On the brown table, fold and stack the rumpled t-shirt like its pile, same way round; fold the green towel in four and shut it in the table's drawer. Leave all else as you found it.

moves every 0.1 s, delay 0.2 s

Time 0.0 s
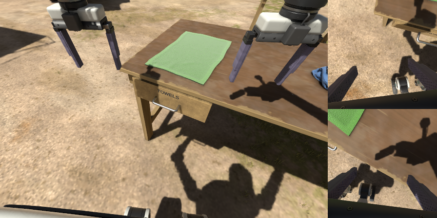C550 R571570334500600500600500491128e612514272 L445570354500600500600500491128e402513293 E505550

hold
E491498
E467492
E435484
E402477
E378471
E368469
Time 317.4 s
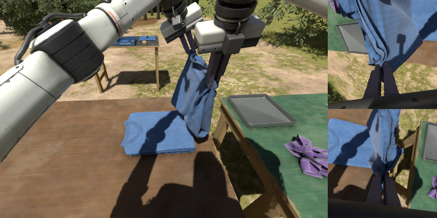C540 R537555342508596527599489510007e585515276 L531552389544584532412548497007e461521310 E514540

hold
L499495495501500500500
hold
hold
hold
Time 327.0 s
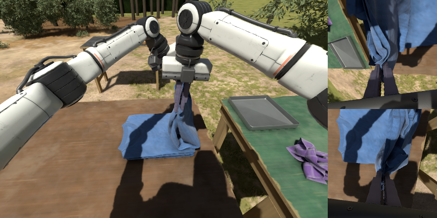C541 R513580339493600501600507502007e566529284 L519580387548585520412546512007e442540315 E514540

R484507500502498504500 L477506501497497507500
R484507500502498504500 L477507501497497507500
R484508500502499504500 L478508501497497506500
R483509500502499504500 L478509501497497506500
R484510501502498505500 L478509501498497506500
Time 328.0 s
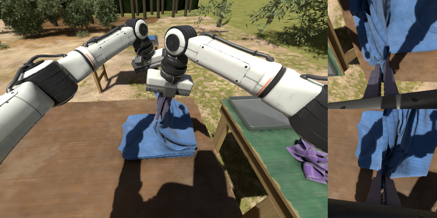C541 R494591340477597507597522508007e564538285 L494591388527595515404527498007e438540315 E514540

R487514500502499505500 L482515500499499505500
R486514500501499505500 L482515501498499504500
R487515500501499504500 L484515500498498503500
R487516500501499504500 L485516500499498503500
R488516500501499504500 L485516500499498503500
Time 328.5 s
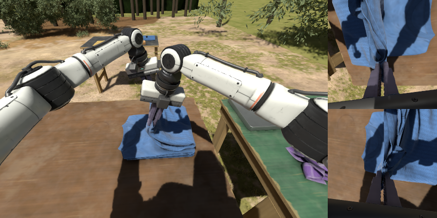C541 R487598340469595509595530511007e564545285 L486598388520597513402521495007e435543314 E514540

R489517500500499505500 L485516500498499503500
R489517500500499505500 L486517501498499502500
R489517500501500504500 L488518500499498502500e496504500
R489517500501500504500 L488517500499498502500
R491514499500499503500 L490514500500499502500
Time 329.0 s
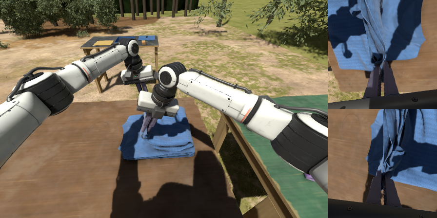C541 R481608340462592509592537513007e563552284 L478608388515598511402516492007e433546314 E514540

R495510500500499502500 L493510500
R497505500500500502500e501500500 L497505500500500501500
Re503498500
L501500500
hold
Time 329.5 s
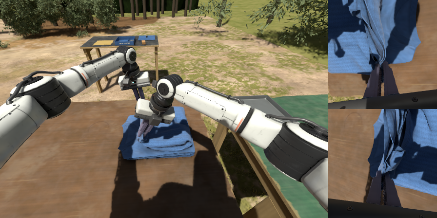C541 R477613340458590509590541513007e562554284 L474613388513599510401513490007e432548314 E514540

hold
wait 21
L499500500
R498503499 L497503500
R496507499501500501500 L495507499
R494511499501500502500 L493512499499499501500
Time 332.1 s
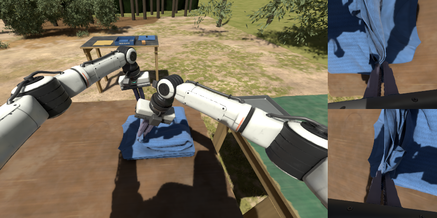C541 R477614340458590509590541513007e562555284 L473614388512599510401513490007e432548314 E514540

R493513498 L492515499
R493515498500500502500 L492517498500500502500
R493516498501499503500 L492517498
R494517498 L494517499500499502500
R495517498501500502500 L494518499
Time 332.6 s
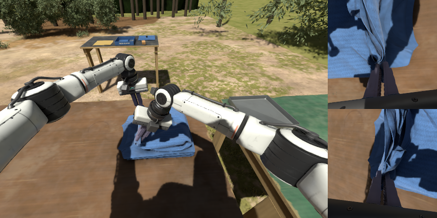C541 R473622339455588510589544515007e561560283 L469622387510599510401511490007e430552313 E514540

R495517498501500502500 L495518499500500502500
R496517498 L495518499500500503500
R498514499501500501500 L497515499
R498511499 L498511499
R499507499 L499507499500500501500
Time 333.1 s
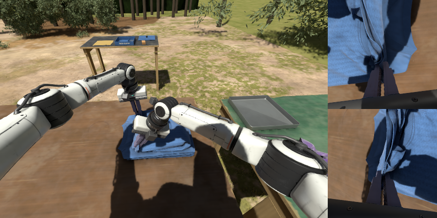C541 R471630338453587512588546515007e560565281 L467631386507599509401508489007e431556312 E514540

hold
hold
hold
R500500501500500500500 L500501501
hold
hold
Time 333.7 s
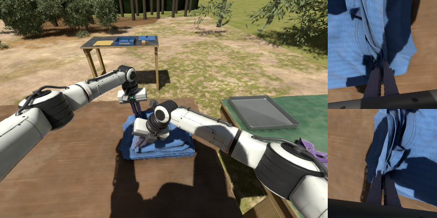C541 R471631338452587513587546516007e560566281 L467632386506599510401507489007e431556313 E514540

R500502500 L500502500
hold
R500502500499500500527 L500502500500500500527
hold
hold
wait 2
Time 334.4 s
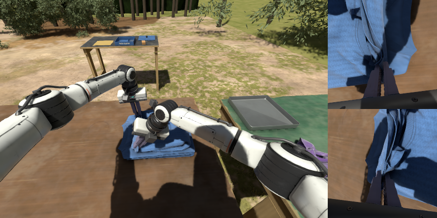C541 R471630338452587512587546515007e560566281 L467631387506599510401508489011e431556312 E514540

hold
R503502501
hold
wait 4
L500501500
hold
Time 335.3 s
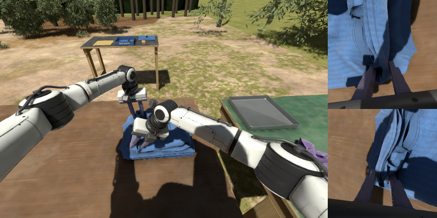C541 R470630338452587512587547516033e560566281 L467632386506599510401507489034e431556312 E514540

hold
L501501500
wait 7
R502499500500500500500 L495498501
R499496499501500502500 L490497501
R490495499502499505500 L482497501
R480496498502498508500 L476497500
R474497498502498509500 L473497499
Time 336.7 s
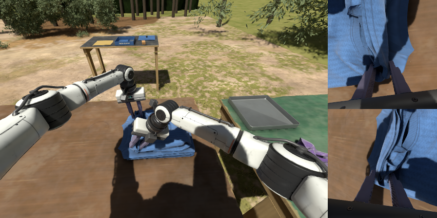C541 R467629337447584513584551518034e561567280 L461631386506599510401507489034e428556312 E514540

R473496498502498509500 L473498498
R475495498502498509500 L474497498
R477494498502499508500 L474494498500500501500
R481492498502499507500 L474492498501500501500
R485489498502498506500 L475490498502500500500
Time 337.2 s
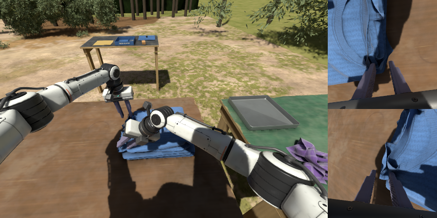C541 R454626336434574514574563522034e556572278 L447628385506599510401507489034e417555309 E514540

R493486498 L477488497502500499500
R501484498 L480484497503500498500
R508481499500501499500e513488505 L482482495503501497500
R512479498500501498500 L484481494503501497500
R515479498 L487480494502500498500
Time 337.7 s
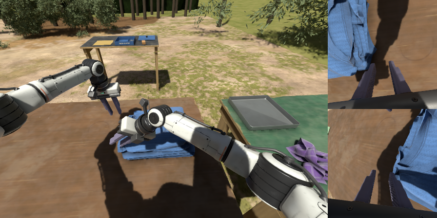C541 R452618335431571514572565524034e558570279 L436621384508599515401510490034e403553303 E514540

R516479497500500498500 L490481493502500498500e482490490
R517479498 L493482494502500498500
R518481498500500499500 L494483494502500498500
R519482498500500499500 L496483494
R520482498 L497483494501500499500
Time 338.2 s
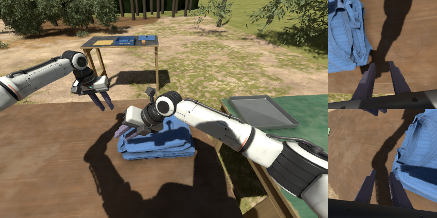C541 R462607334433573515574563524034e568564281 L431611380512597519401514491034e394549298 E514540

R521483499500500499500 L499485495502501499500
R520484499 L499486495501501499500
R516487499499500499500 L500489496501500499500
R512491500 L500492498
R506496500 L500496499500500499500
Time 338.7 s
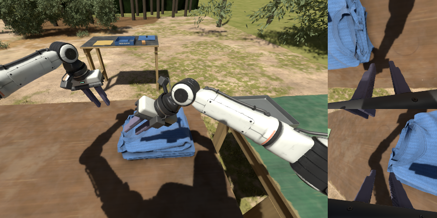C541 R472598333435574516575562523034e577561280 L430602377514597522402516492034e389547295 E514540

hold
hold
hold
R509500495501502498500e511495498
R521499490501504496500
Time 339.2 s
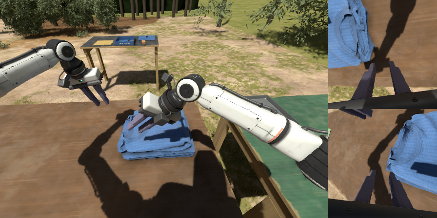C541 R474597333435574516576561523034e578560280 L430601377515596522402517492034e389546294 E514540

R532499485500505494500
R540499482500507491500
R544498480501508490500
R545498479501507491500
R545499479500507491500e531485485
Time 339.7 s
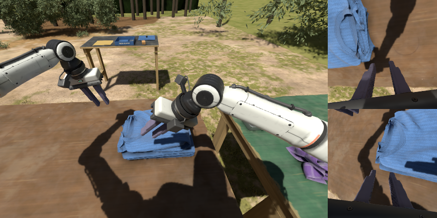C541 R494596324449582525586549514034e593555275 L430601377515596522402517492034e389546294 E514540

R545499479500508490500
R544498479500508490500
R545498479500507490500
R545498479500507490500
R545498479500507490500
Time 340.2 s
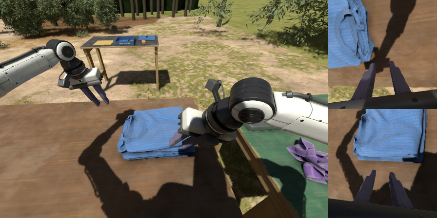C541 R519594312468589532594533501034e609548266 L430601377515596522402517492034e389546294 E514540

R545498479500508490500
R544498479500508491500
R536498483500506492500e516488482
R526499488500504494500e512491486
R513500494
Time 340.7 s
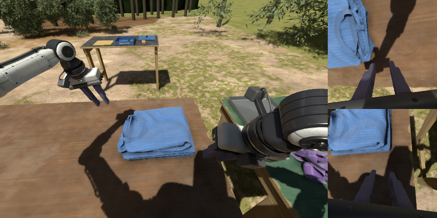C541 R541593302487592537598518489034e620543255 L430601377515596522402517492034e389546294 E514540

R504500498
hold
hold
L506500499499497499540
L514500498498493498540
L521501496497489497540
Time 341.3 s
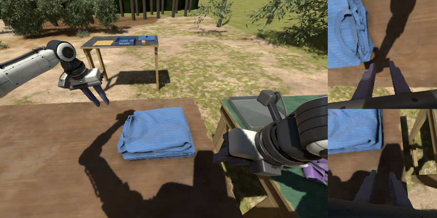C541 R543594301489592537598517488034e622543253 L431602377515596522402518490034e390547295 E514540

L525501495495485496540
L526502495495484495540
L526503496495484495540
L525503495495485495540
L523504495495485496529
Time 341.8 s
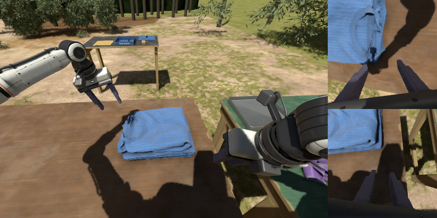C541 R543594301489592537598517488034e621543253 L444603375517597518410523463099e394548298 E514540

L522505495495484496500
L521505496495484495500
L520505496496484495500
L519506496496484495500
L519507495495485495500e505502503
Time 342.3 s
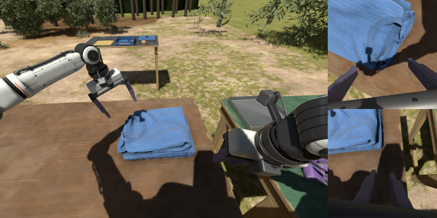C541 R543594301489592536598517488034e621543253 L456605372520597515428525435128e399550301 E514540

L517507495495485495500
L515507496495484495500
L514508496495484495500
L514509496495485496500
L513509496495485496500
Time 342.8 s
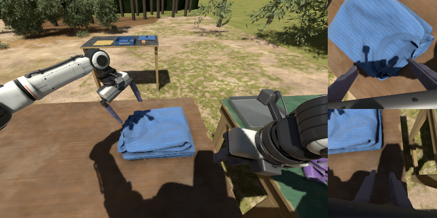C541 R543593301489592537598517488034e621542253 L464609370525596513451524416128e401552302 E514540

L511510496495484495500
L510511496495484495500
L509514496495485496500
L508520495495485497500
L507525496494485497500
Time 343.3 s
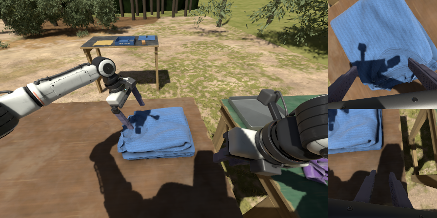C541 R543593301489592537598517488034e622542253 L471615367529595512483517403128e403556302 E514540

L506528496494485496500
L504524497496488497500
L502517498497491498500e500504499
L501509499
hold
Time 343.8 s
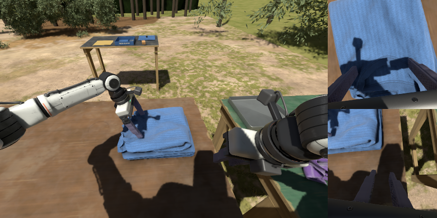C541 R543593301489592536598517488034e622542253 L474627365532594511507509401128e404561301 E514540

L500500500500500500500
hold
hold
L494500500
L488501499
L481502498
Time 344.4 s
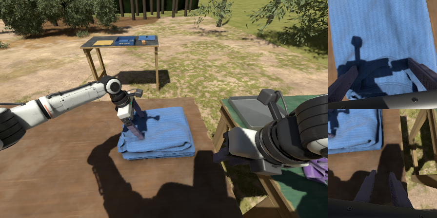C541 R543593301489592537598517488034e621542253 L472629365532594511509508401128e403561301 E514540

L476503498
L474503498
L474503498
L474502498
L473502498
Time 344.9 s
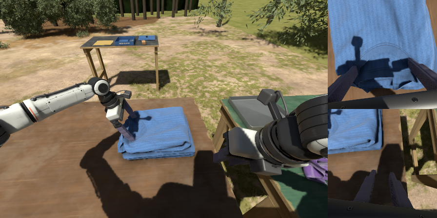C541 R543593301489592537598517488034e621542253 L461630364532594511509508401128e396561296 E514540

L473501498
L473501498
L474500498
L475498498
L475495498
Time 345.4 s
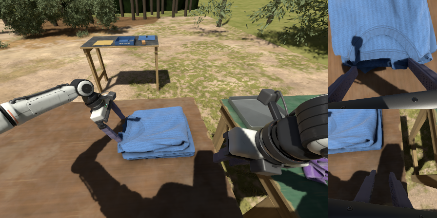C541 R543593301489592536598517488034e622542253 L445630363532594511509508401128e388559290 E514540

L476492497
L479487495
L483483494
L484480494500498500500
L485480494500496500500
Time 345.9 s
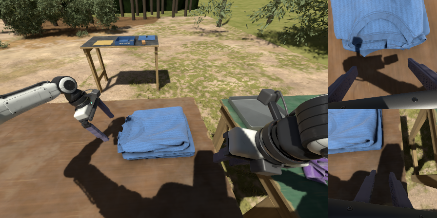C541 R543593301489592537598517488034e622542253 L434625361532594511509508401128e382555285 E514540

L486480493499491500500
L487480492499486500500
L486480491499484500500
L487481489499484500500
L488481488499484500500
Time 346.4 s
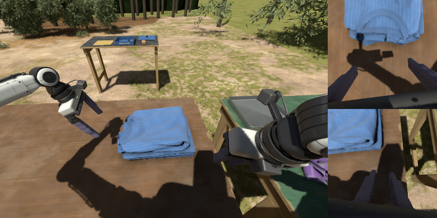C541 R543593301489592536598517488034e621542253 L425612356529594517532507406128e375549277 E514540

L489481487499484500500
L489481487499485500500
L490481486499485500500
L492480485499485500500
L493481485499486500500
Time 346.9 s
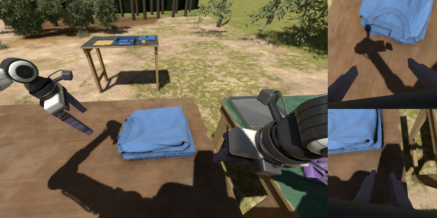C541 R543593301489592536598517488034e622542253 L419602349522595524559507420128e370543267 E514540

L494485487499489500500
L497490491500492500500
L499495495
hold
L500501500499500500500
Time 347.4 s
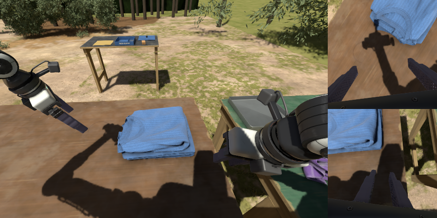C541 R543593301489592536598517488034e621542253 L417595344518595527571507430128e367539261 E514540

hold
hold
E498501
E484510
L500500500 E462523
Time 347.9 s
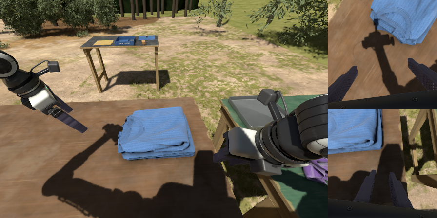C541 R543593301488592536598517489034e621542254 L416596343518595527571506430128e367539260 E514540

E445533
E447532
hold
hold
hold
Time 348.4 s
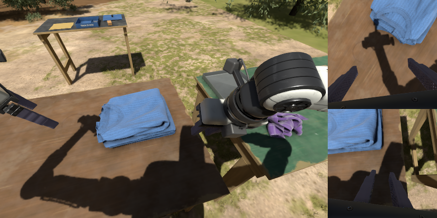C548 R526590310481592533598517511034e613539281 L393593323511595530585506447128e363536232 E501548

hold
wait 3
B498500500
B490500500
B477500500
B463500500
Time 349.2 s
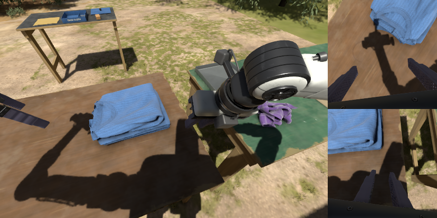C549 R524590310480592532598517512034e612539282 L391593321511595530586506449128e363536228 E500549

B452500501
B445500501
B441500500
R500500500 B439500500
B441500501
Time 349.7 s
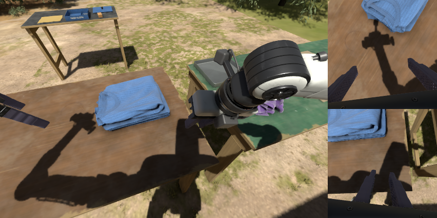C549 R524590310480592533598517512034e612539279 L391592321511595530586506449128e363536226 E500549

B447500501
B456500500
B466500500
B479500500
B492500500
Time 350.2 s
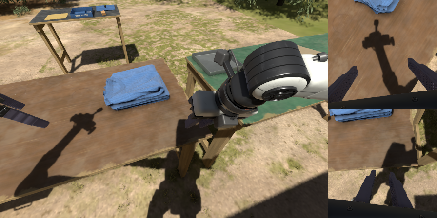C549 R524590311480592533598517512034e612539282 L391592321511595530586506449128e363536228 E500549

B500500503
B501500508
B500500514
B500500520
B500500525
